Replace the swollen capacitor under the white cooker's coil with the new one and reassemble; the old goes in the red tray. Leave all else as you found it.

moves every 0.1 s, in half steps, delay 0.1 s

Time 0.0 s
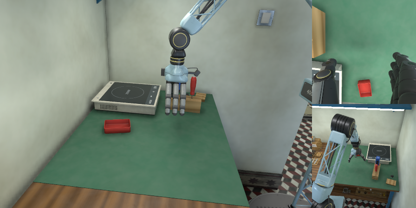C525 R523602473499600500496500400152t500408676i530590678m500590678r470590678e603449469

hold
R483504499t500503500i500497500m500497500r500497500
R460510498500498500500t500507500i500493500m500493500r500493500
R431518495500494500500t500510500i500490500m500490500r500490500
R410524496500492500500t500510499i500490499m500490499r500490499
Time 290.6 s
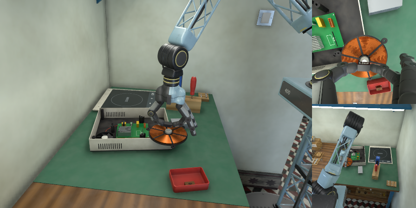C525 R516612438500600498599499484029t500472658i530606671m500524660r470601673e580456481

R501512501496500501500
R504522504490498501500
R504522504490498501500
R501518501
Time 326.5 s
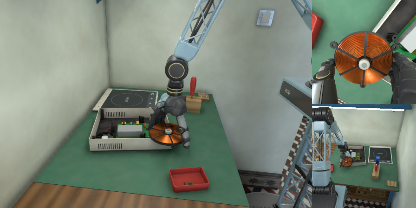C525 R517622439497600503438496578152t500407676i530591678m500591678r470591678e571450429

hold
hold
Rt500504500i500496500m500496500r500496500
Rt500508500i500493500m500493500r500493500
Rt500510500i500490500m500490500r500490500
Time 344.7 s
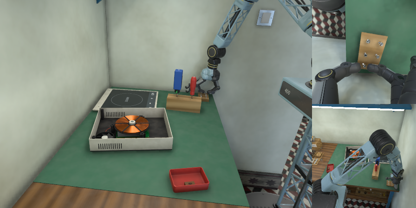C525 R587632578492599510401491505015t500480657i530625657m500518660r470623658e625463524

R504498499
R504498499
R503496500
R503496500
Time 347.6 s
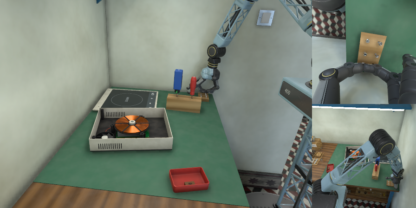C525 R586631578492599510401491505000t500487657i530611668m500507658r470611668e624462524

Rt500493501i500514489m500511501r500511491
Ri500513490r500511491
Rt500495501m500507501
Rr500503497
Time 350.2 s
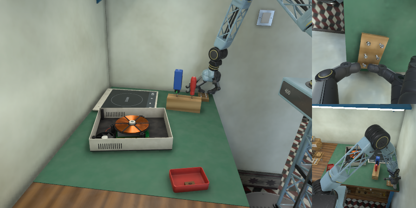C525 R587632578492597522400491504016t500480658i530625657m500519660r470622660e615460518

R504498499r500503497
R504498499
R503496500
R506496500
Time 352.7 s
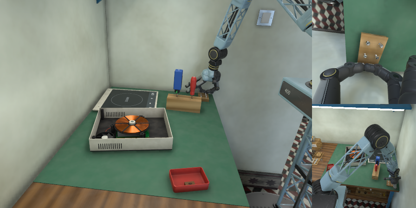C525 R586631578492597522400491504000t500488658i530623659m500509661r470625657e615460517

Rt500504497i500495504m500492495r500493506
Ri500492506r500493506
Rt500503498i500500501m500495497r500496503
Rt500501499i500505496m500499499r500503497
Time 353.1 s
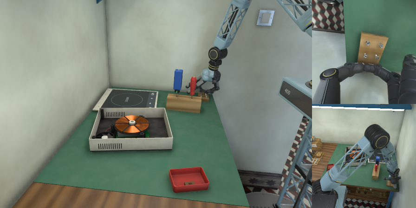C525 R586631578492597522400491504000t500488658i530612667m500508660r470619662e615460517

Rt500498500i500510492m500503500r500506494
Rt500494500i500509492m500506500r500506495
Rt500491501m500509500r500504497
Rt500493500i500503497
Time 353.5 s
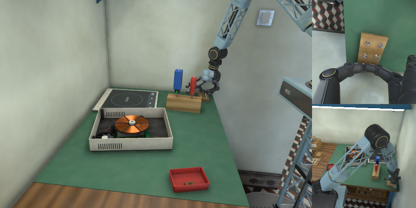C525 R586631578492597522400491504006t500484658i530621661m500513660r470625657e615460517

Rt500496500i500505496
hold
Ri500504496
Ri500501499
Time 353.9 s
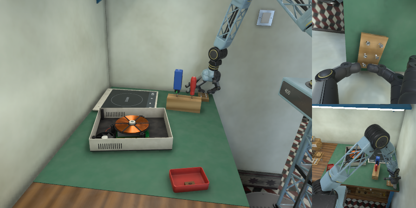C525 R586631578492597522400491504015t500480657i530624657m500518660r470625657e615460517

hold
hold
R500498500
R501488499497500500500
R503478497494500500500
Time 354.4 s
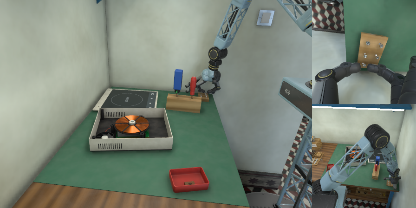C525 R586630578492597521400491504015t500480658i530625657m500518660r470625657e616459517

R501476499490500501500
R500480503484500501500
R500484506484500501500
R501488504489500502500
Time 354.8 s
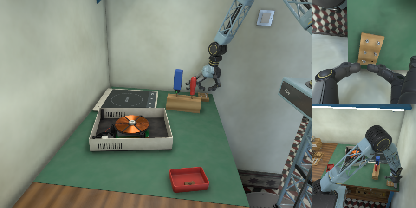C525 R587626578492599511401491505015t500480658i530625657m500518660r470625657e625458520

R499492501494500503500
hold
hold
hold
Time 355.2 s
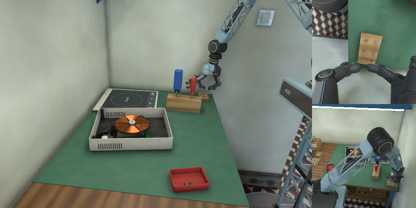C525 R586625578491599510401491505015t500480658i530625657m500518660r470625657e627458521

R500510497507500499500t500499500m500501500
R499520496514500498500
R497524494514500498500
R500522497513502499500
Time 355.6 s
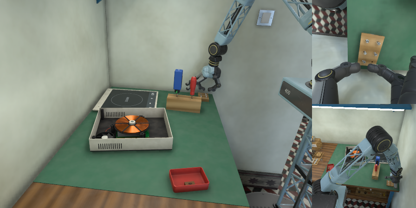C525 R586629577492598517400491505016t500479658i530625657m500519660r470625657e621458519

R501522499
R499520501t500501500m500499500
R503512503
hold
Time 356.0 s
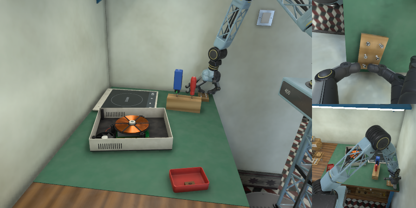C525 R587633578492598520401491505015t500480658i530625657m500518660r470625657e616461519

R504498499
R504496499
R504496499
R504496499
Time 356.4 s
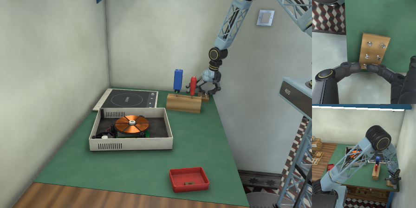C525 R588632578492598520401491505015t500480658i530625657m500518660r470625657e617460519

R504498499
R503498500
R503498500
Rt500501500m500499500
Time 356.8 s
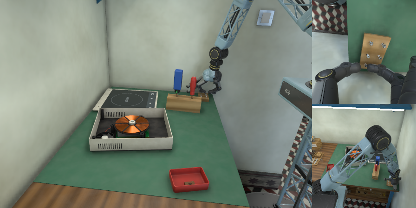C525 R588632578492598520401491505015t500480658i530625657m500518660r470625657e618460519

R497498500i500499501m500497499r500499501
R492498500i500500499m500499500r500500499
R492500500i500499501m500498499r500499500
R493500501i500501499m500500501r500501499
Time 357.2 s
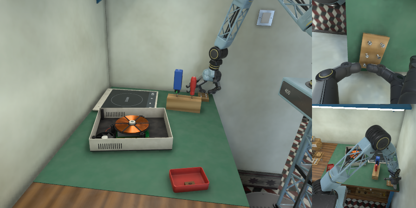C525 R587631578492598520401491505012t500481658i530624657m500516660r470622660e617460519

R496500501
Rr500503497
Rr500504496
hold
Rt500502500m500498499r500504496
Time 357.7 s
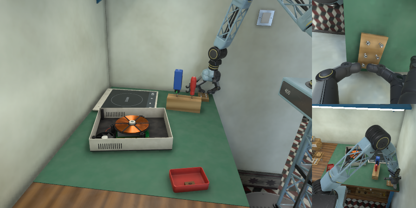C525 R587632578492598520401491505012t500481658i530625657m500516660r470621660e617460519

Rt500505500m500494499
hold
Rt500504500m500495500
Rt500504500m500495500
Rt500504500m500496500
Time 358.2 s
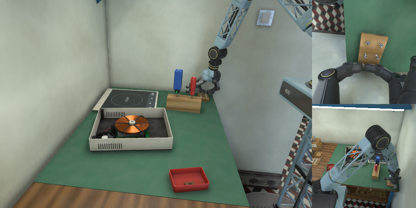C525 R587632578492598520401491505002t500485658i530625657m500511660r470620661e617460519

Rt500500499i500499501m500498498r500504496
Rt500501498i500495504m500495496r500502498
Rt500502497i500493506m500493495r500497502
Ri500493506r500494505
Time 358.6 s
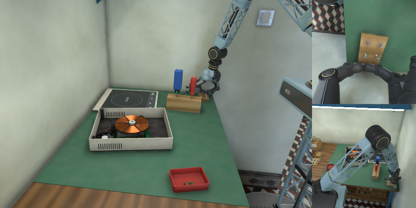C525 R587632578492598520401491505002t500485658i530621660m500510660r470617663e617460519

Rt500504498i500492506r500494505
Ri500492506m500494497r500496503
Ri500492506r500497502
Ri500492505r500497502
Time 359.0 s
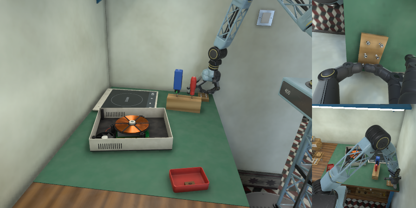C525 R587632578492598520401491505001t500485658i530613666m500510660r470611668e617460519

R500498500i500492505
R499494499i500492505r500498501
R500492497i500492505r500498501
R500490497i500494503r500497501
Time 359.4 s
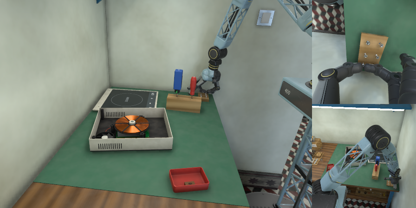C525 R586631578492598520401491505001t500485658i530604672m500510660r470608670e617459518

R500488497i500497501r500496502
R501484499i500499500r500495503
R500480500i500497501r500494503
R496476498
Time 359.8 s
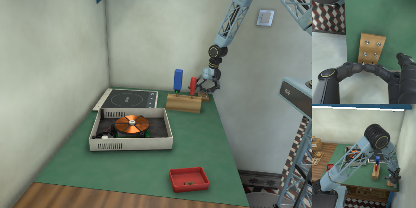C525 R587628577492598520401491505001t500485658i530599675m500510660r470603673e618457516

R475472496500498500500i500496502
R448468496500496500500t500505497r500497501
R421456496499496499500r500496501
R403446494497496500500
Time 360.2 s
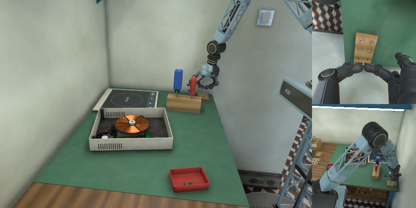C525 R576620577492598519400491503001t500485658i530595677m500510660r470596675e615454512

R396442492499496501500
R396442492499494501500
R393440492
R393440492499496501500
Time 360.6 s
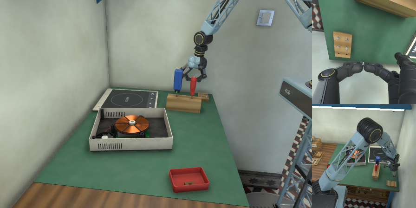C525 R556609575491598518400491500001t500485658i530594677m500510660r470595676e608451505

R393440492499494501500
R394440493499494501500e477504489
R394442493499494501500
R394442493499494501500
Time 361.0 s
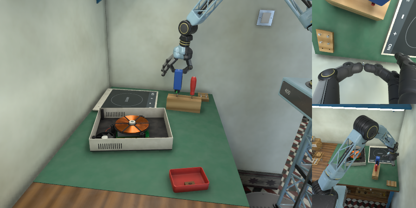C525 R532595573490598516401490496001t500485658i530594677m500510660r470595676e602452501

R394442490499496501500
R395444485499496501500
R398456468499494501500
R404472447499492501500
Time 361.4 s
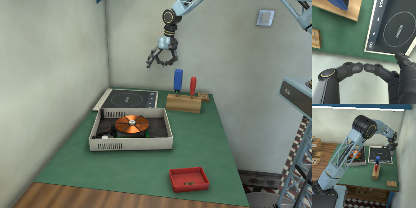C525 R509583570489598514401490493001t500485658i530594677m500510660r470595676e594455498

R425498420499494501500
R447520400499494501500
R467536392499494501500
R482544390499494501500
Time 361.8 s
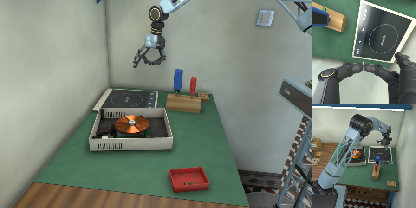C525 R494585549488598512401489487001t500485658i530594677m500510660r470595676e587455490

R487550390497494503500
R489548389496494501500
R489548389497494500500
R486550389
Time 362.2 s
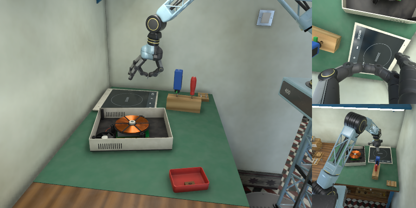C525 R491596525487599510402488483001t500485658i530594677m500510660r470595676e582454482

R486550389499496501500
R487550390497494500500
R489548392497494500500
R487548390497494500500
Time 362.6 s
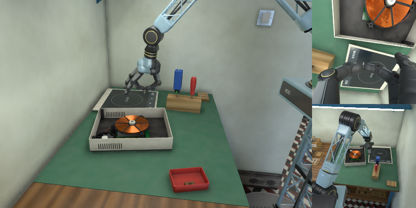C525 R488606503486599508403488480001t500485658i530594677m500510660r470595676e575456472

R490546399
R490542417499496501500
R494538446
R497534473
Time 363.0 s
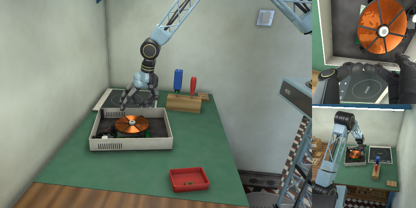C525 R486616482486599507403488477001t500485658i530594677m500510660r470595676e568459463

R499522490
hold
hold
hold
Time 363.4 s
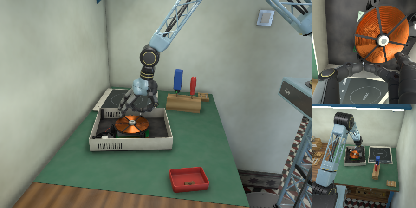C525 R485619481485599507403487477001t500485658i530594677m500510660r470595676e567460463

hold
R503502500497500500500
R508504500
R507506502
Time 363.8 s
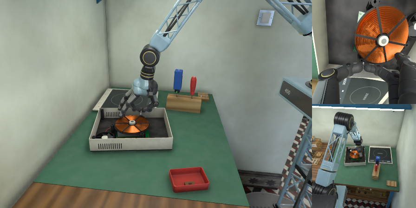C525 R486620481486599506403487478001t500485658i530594677m500510660r470595676e567461464

R501506499
R500508497
R500506500
R500506500
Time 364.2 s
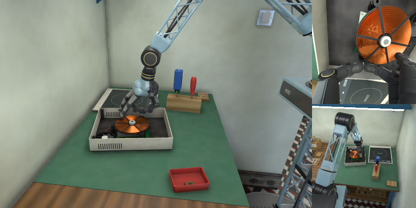C525 R486621481486599506403487478001t500485658i530594677m500510660r470595676e567461464

R500506500
hold
R500502500
hold
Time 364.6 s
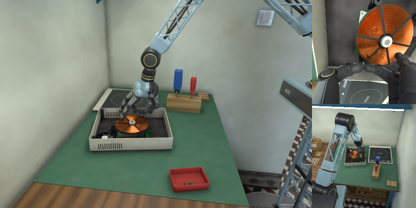C525 R486622481486599506403487478001t500485658i530594677m500510660r470595676e566462464

R499500501
R497500503
R496500504
R496500504
R496500504
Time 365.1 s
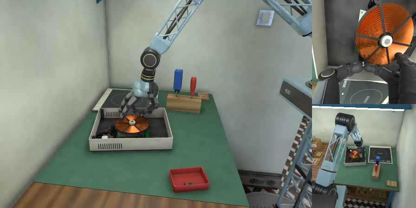C525 R486622482486599506403487478001t500485658i530594677m500510660r470595676e566462465

R499500501
R501500499
R503502497
R501504499
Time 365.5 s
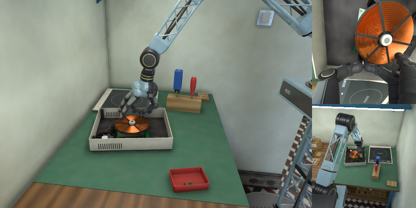C525 R486623482486599506403487478001t500485658i530594677m500510660r470595676e566463465

R500506500
R500500500
hold
hold
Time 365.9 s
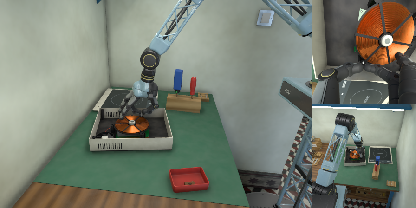C525 R486623482485599506403487478001t500485657i530595677m500510660r470595676e566463465

hold
hold
hold
R500494500
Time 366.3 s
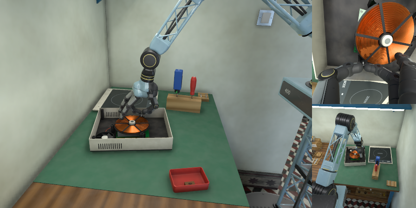C525 R486623482485599506403487478001t500485657i530595677m500510660r470595676e566463465

R500490500
R500486500
R500488500
R500488500
